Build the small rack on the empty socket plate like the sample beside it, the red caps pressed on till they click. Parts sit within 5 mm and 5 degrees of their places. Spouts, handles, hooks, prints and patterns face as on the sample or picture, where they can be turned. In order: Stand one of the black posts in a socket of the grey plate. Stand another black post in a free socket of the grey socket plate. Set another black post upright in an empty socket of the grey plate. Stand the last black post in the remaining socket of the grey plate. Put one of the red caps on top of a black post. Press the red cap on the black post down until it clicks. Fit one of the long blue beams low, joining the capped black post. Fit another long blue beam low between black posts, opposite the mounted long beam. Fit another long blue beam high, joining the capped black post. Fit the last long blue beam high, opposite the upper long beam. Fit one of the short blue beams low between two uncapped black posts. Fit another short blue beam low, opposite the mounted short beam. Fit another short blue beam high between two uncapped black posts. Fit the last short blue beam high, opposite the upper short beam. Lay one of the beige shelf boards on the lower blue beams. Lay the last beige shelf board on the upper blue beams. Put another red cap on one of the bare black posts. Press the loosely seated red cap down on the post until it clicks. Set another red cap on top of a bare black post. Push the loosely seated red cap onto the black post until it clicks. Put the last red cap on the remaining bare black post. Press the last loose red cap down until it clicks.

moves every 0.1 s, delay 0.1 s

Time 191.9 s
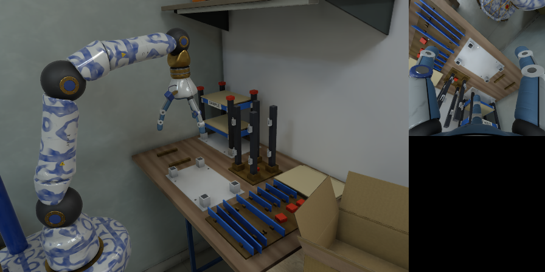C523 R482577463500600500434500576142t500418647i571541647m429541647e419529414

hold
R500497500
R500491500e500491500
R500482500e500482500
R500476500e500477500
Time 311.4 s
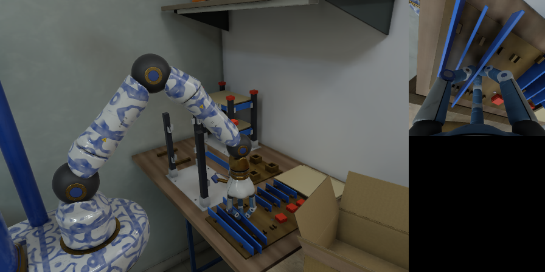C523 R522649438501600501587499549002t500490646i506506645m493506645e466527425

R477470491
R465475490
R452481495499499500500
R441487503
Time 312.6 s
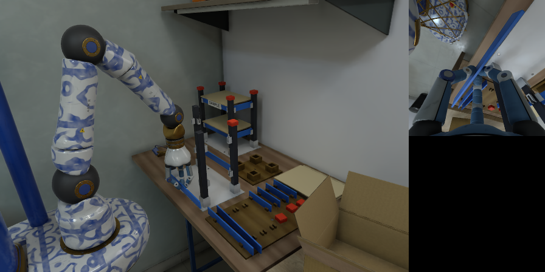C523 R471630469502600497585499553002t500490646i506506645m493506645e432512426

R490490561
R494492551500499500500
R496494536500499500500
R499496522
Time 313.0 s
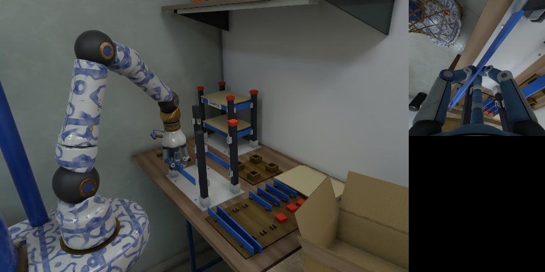C523 R468627489502600496584500554002t500490646i506506645m493506645e435516436

R500498510
R500499503
hold
hold
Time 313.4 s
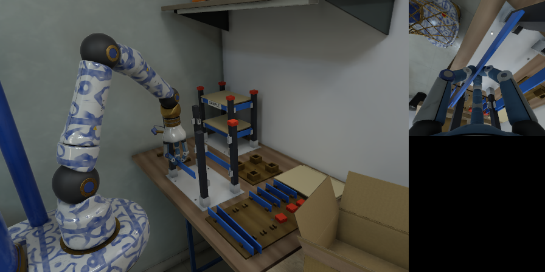C523 R468626493502600497584500555002t500490646i506506645m493506645e435516438

hold
R503499502502497501500
R507499505502494501500
R509500503
R509500500501499500500
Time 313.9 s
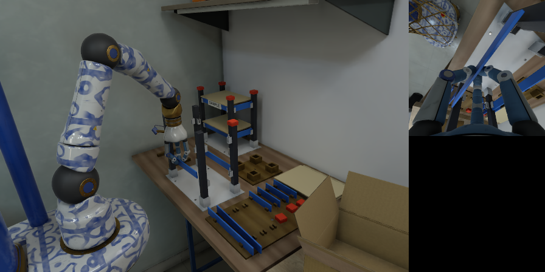C523 R470626494501600499581500559002t500490646i506506645m493506645e437517438

R508501500501503500500
R506503503501506500500
R504506505500505500500
R502509504
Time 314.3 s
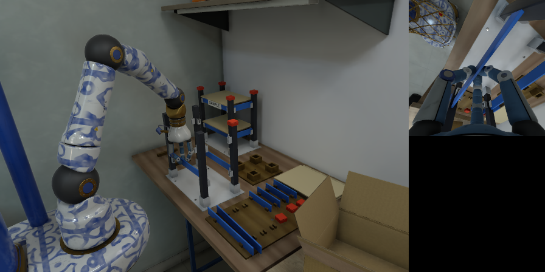C523 R473627495501600500584499555002t500490646i506506645m493506645e438518439

R501510502
R501510500
R500510499
R500510500
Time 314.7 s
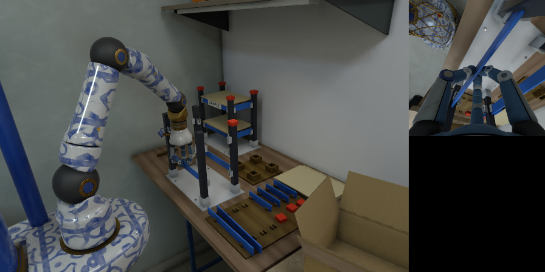C523 R474632495501600499584499554002t500490646i506506645m493506645e440520442

R500506500
hold
hold
hold
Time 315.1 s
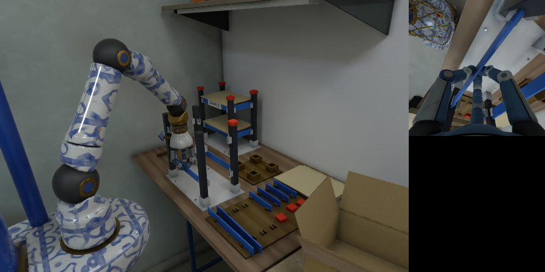C523 R474634495501600499584499554002t500490646i506506645m493506645e440520442

R499500500t500510495i490493493m510493493
Rt500503498i496497498m503498498
R500500500t500499500i501500500m499500500
Rt500499500i501500500m499500500
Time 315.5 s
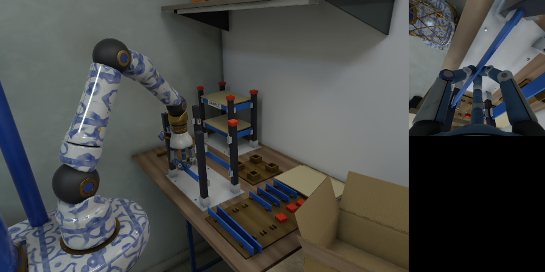C523 R474634496501600499584499554005t500488647i507507646m492507646e440520443

Rt500499500i502501500m499500500
Rt500498500m498501500
Rt500495500i505502500m495502500
Ri507502500m493502500
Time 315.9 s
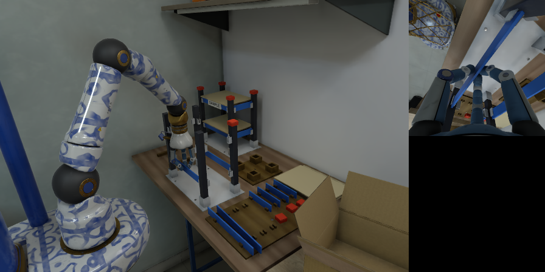C523 R474634496501600499584499554010t500486647i509508646m490508646e440520443

hold
Ri503500501m497500501
Rm499500501
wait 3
R500501500
hold
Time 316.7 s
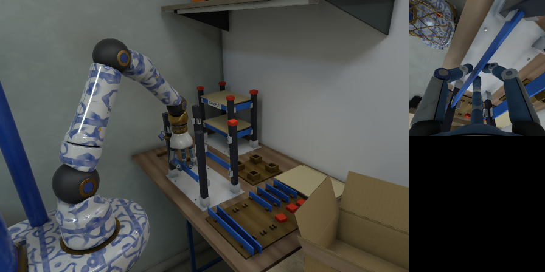C523 R474634496501600499584499554019t500483647i515509647m485509647e440520443

hold
R500497499
R500493499
R499484499
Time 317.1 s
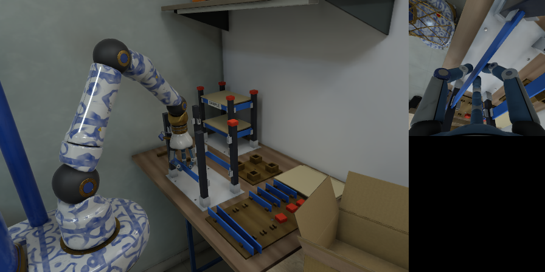C523 R474634495501600499584499554019t500483647i515509647m485509647e440520442

R497474498t500501500i499499500m502499500
R491467494t500504499i495497498m504498498
R486466489t500508496i490494495m509495495
R486475480t500499500i500500501m500500501
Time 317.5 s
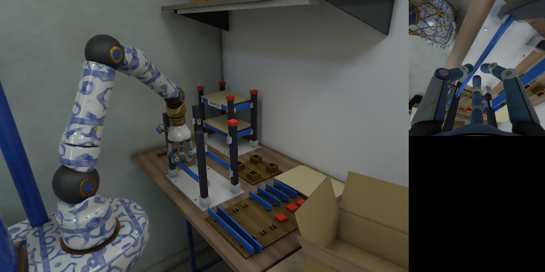C523 R471622494502600500584499554013t500486646i512507646m487507645e434515434

R490488471t500497501i503502502m497501502
R495504459t500496502
R499516450
R506525444
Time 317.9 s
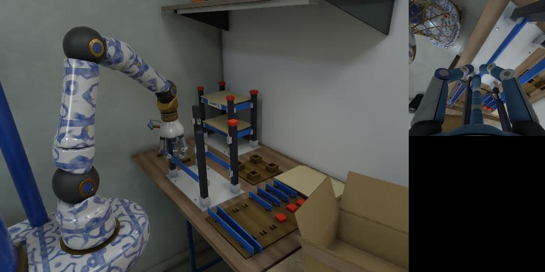C523 R467621477502600500584499554015t500484646i513507647m487507646e428510424

R513528444500500501500
R524527448
R534524451
R543522455
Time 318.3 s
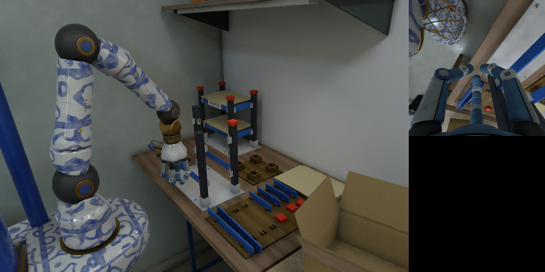C523 R476633454501600501584499554015t500484646i513508647m486507646e432510420

R548519459
R552517463
R553515466499501500500
R549512472
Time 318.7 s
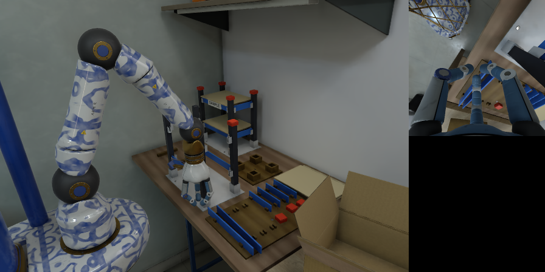C523 R494639439500600501584500554015t500484646i513508647m486507646e447516421

R543510477
R531506485500500499500
R520504491
R509501496
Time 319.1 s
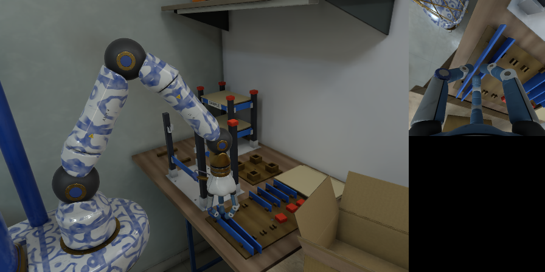C523 R509643430500600500585500553015t500484646i513508647m486507646e457520419

hold
hold
hold
hold
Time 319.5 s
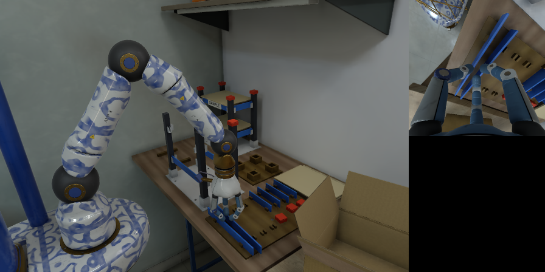C523 R511643430500600500585500553015t500484646i513508647m486507646e458520419

R500504500t500499500i502501500m499501500
R500509500
R500514500
R499517500
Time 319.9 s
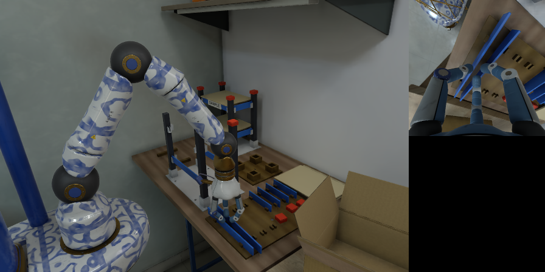C523 R511647430500600500585500553018t500483646i515508647m485508646e460522420

R499516500
R499511500
R500505500
hold
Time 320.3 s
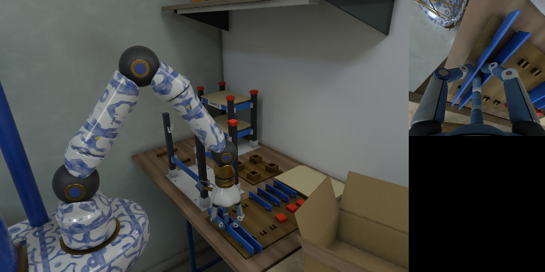C523 R510652430500600500585500553018t500483646i515509647m485508646e463524421

R500500500
Rt500502500i497498500m502499500
Rt500505500i495497500m504498500
hold
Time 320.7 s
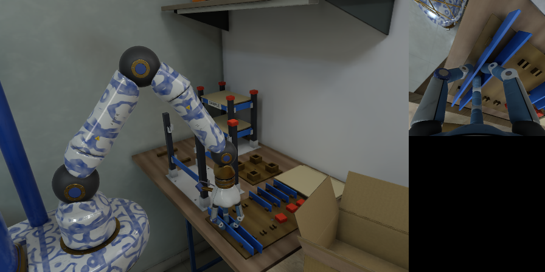C523 R510652430500600500585500553014t500485646i513507647m487507647e463524421

Rt500505500i495497500m504498500
Rt500499500i495497500m504498500
Rt500499500i494497499m505497500
Ri494496499m500500499
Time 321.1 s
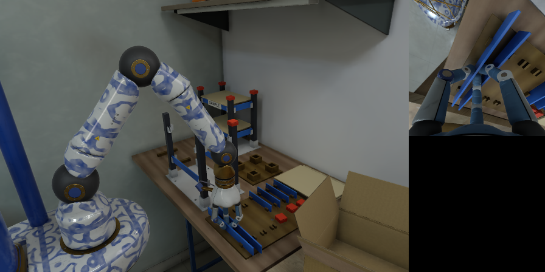C523 R510652430500600500585500553007t500486647i508505648m491505647e463524421

Rt500507497i494496496m505497496
Rt500512495i488493492m511494493
Rt500515493i484490488m515491490
Ri485490489
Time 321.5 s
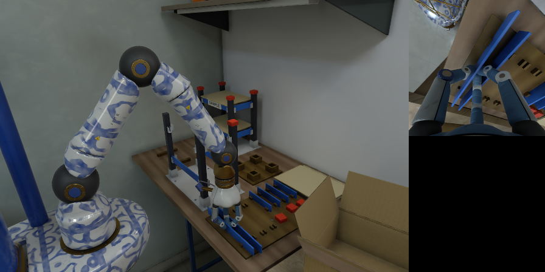C523 R510652430500600500585500553001t500489646i505504646m493505645e463524421

hold
hold
R500493500
R500485500
R501474503
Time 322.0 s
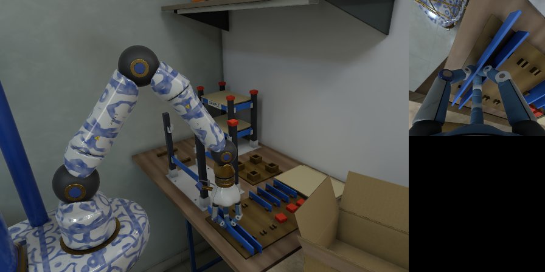C523 R510648430500600500585500553001t500489646i505504646m493505645e461523420

R503464507
R507453516
R511447523
R512443528
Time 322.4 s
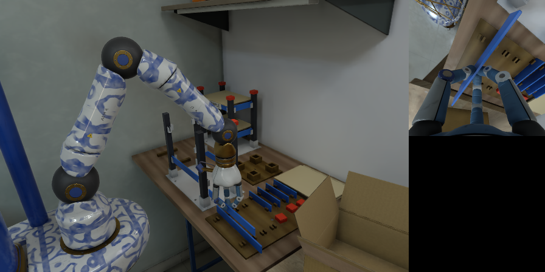C523 R513630436501600500584499554001t500489646i505504646m493505645e452517420

R512443529
R510443532
R507445536
R500449542499500500500
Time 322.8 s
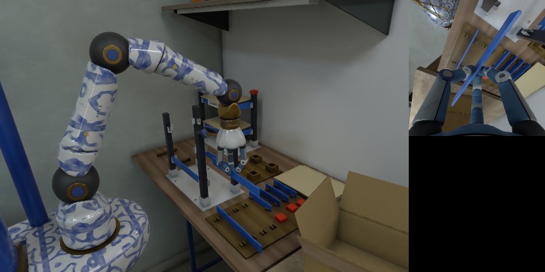C523 R517603451500600500584500553001t500489646i505504646m493505645e447515421

R492455547
R483466552499499499500
R475477556
R470487558
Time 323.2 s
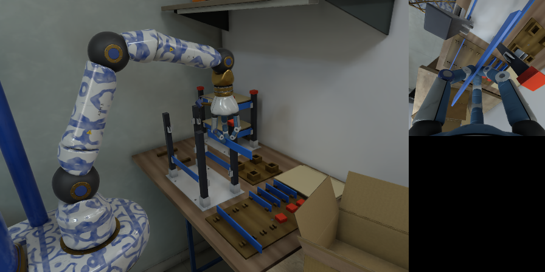C523 R509590473501600498584500554001t500489646i505504646m493505645e444516427

R469493558500500500500
R473497559
R477500560500499499500
R483502555
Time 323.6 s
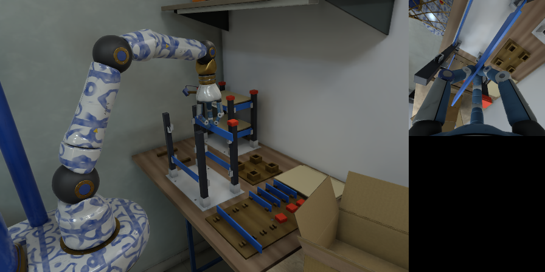C523 R500589495502600498584500554001t500489646i505504646m493505645e444520438

R489503547500500500500
R495503533500500500500
R498502520
R499500509
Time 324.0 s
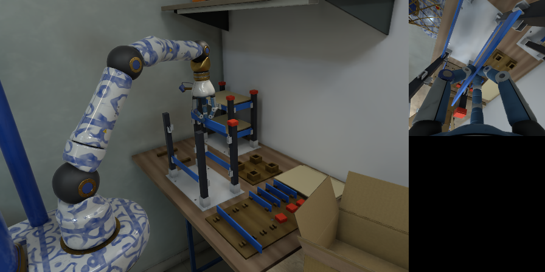C523 R497590511502600497584500555001t500489646i505504646m493505645e447527448

hold
R500500500
hold
hold
R504499502501497501500
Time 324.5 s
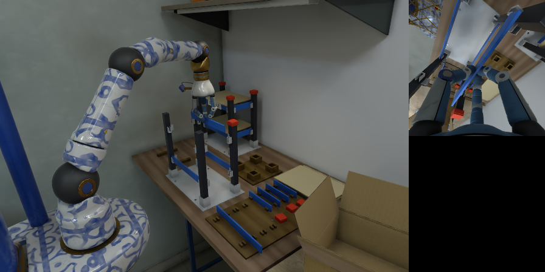C523 R497590511502600497583500555001t500489646i505504646m493505645e448527448

R508499504502494501500
R510500502
R510500499
R508501500500503501500
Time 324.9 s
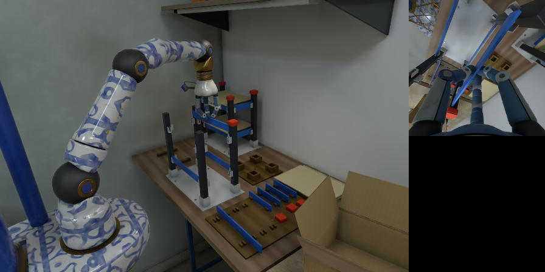C523 R501590512501600499581500559001t500489646i505504646m493505645e450529449

R507503503500506500500
R504507504500505500500
R501509504
R501509502
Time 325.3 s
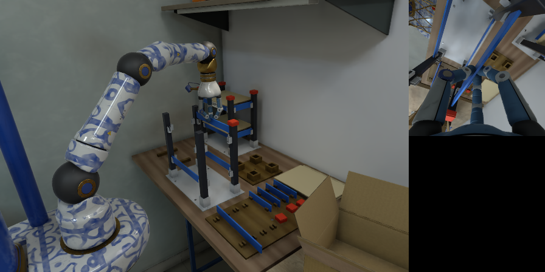C523 R503593514501600499584500554001t500489646i505504646m493505645e452531451

R501510501
R500511500
R499510500
R499506500
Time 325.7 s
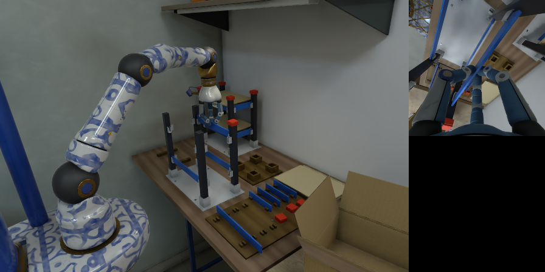C523 R503598514501600499584500554001t500489646i505504646m493505645e452532451

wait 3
Rt500507497i492495495m507496496
R500500499t500501500i499500500m501500500
Rt500499500i501500500m499500500
Rt500498500i501500500m499500500
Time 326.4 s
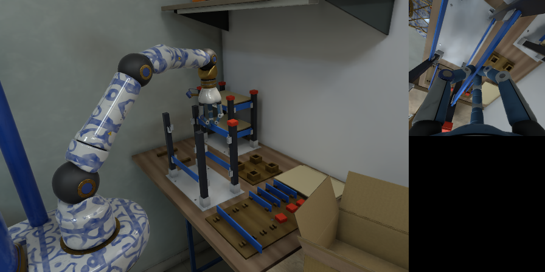C523 R503598514501600499584500554004t500488647i506506647m493506646e452532451

Rt500498499i502500499m498500499
Rt500498499i502501499m497501499
R500500500t500495500i509504500m495502501
Rt500496500m495502501
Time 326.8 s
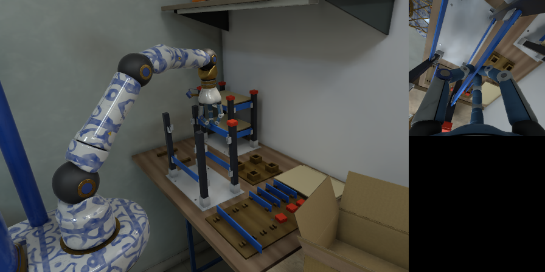C523 R503598514501600499584500554008t500485646i508506646m491506645e452532451

Rt500498500m496502501
Ri502500500m497501501
Rm498501501
R500500500
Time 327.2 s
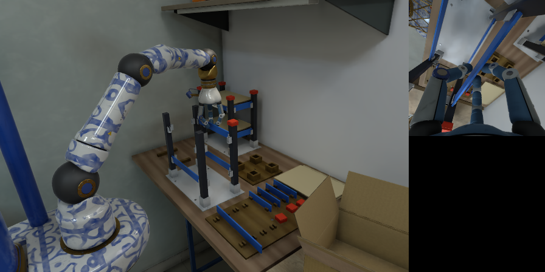C523 R503598514501600499584500554019t500482646i515509646m485509646e452532451

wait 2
R500497500
R500490500
R500481497t500499500i501501500m498501500
R500472491
R500469482
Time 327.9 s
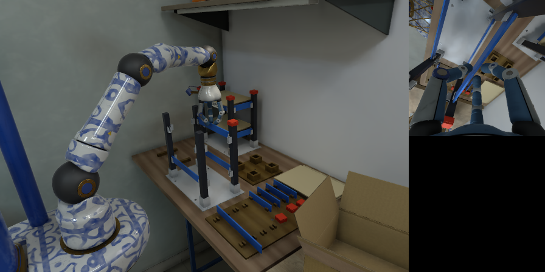C523 R503591512501600499584500554021t500481646i516509646m484509646e452530450

R501469474
R504476464
R508485452
R512495442
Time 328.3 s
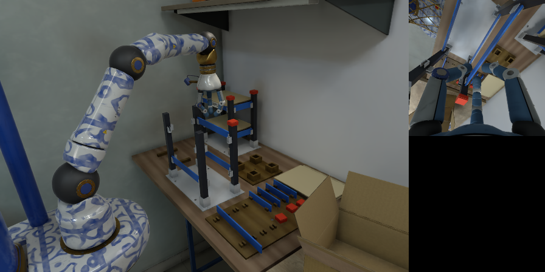C523 R504582500501600500584499554022t500481646i516509646m484510646e448522439

R514503438
R515510438
R515516439
R515524442
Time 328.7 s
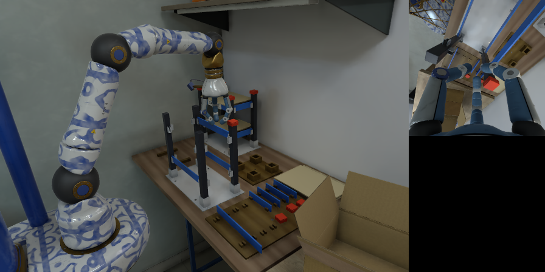C523 R509584475501600500584499554022t500481646i516510646m483510647e443515426

R514532446499501500500
R512539451
R510546457500501500500
R508551463
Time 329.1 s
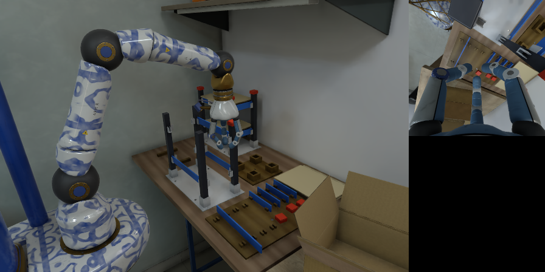C523 R514599452501600500585500553022t500481646i516510646m483510647e444514420

R507555467500501500500
R506556472500502500500
R505558475
R504555479500501500500
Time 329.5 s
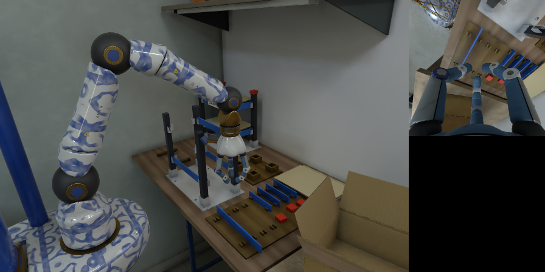C523 R517626438500600500586500551022t500481646i516510646m483510647e453518420

R503549483500501500500
R502537488e519513505
R501525493500501499500e512509505
R500513497e506505502
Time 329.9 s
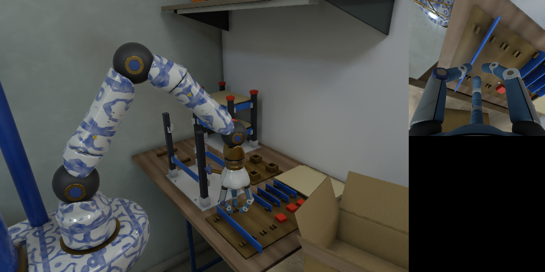C523 R518642432500600500586500550022t500481646i516510646m483510647e461523422

R500505498e502502500
hold
hold
hold
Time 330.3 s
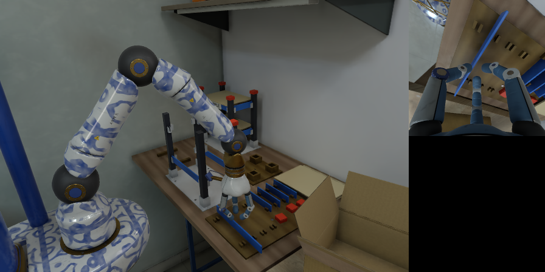C523 R518644432501600500587499550022t500481646i516510646m483510647e462524422

hold
R499503500
R499508500
R499514500
R499518500501499500500
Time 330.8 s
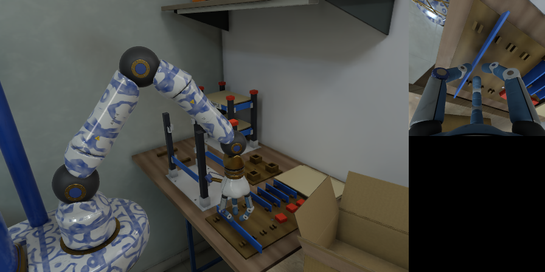C523 R518648432500600500587500550022t500481646i516510646m483510647e464525422

R498516500
R499511499
R499506499
hold
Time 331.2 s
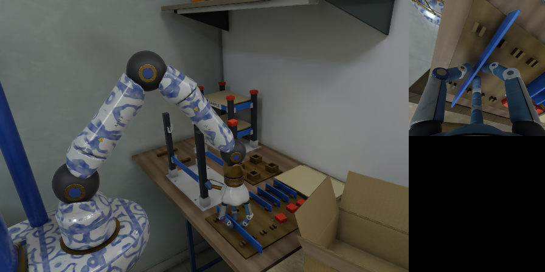C523 R517653432500600501586499551022t500481646i516510646m483510647e467528422

hold
Rt500502500i498499500m502499500
Rt500504500i496498500m504498500
Rt500504500i496498500m504498500
Rt500504500i496497500m504497500
